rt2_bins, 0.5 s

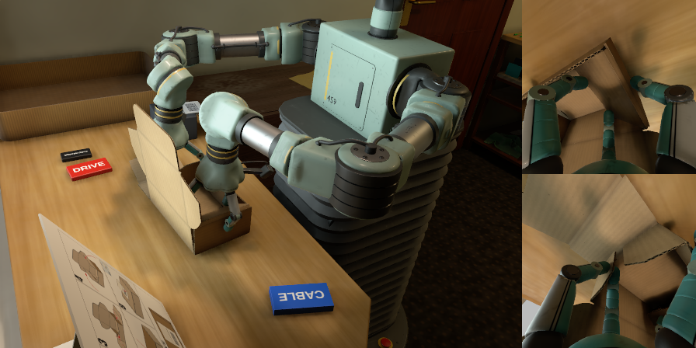R 524 -99 889, 10 0 -99, -35 94 -3, 68, tips 0 -6 143, 97 55 128, 2 7 141. L 474 88 899, 1 -10 -99, -13 99 -10, 68, tips 0 43 145, 36 -21 144, -36 -21 144. Base. Camera 773 750 1482, -43 -71 -55, -88 48 6

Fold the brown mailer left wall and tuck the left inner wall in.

0 128 128 128 128 128 128 127 128 128 128 127 131 128 128 128 128 128 128 128 128 128 128 133 128 127 128 128 128 128 127 128 128 128 128 128
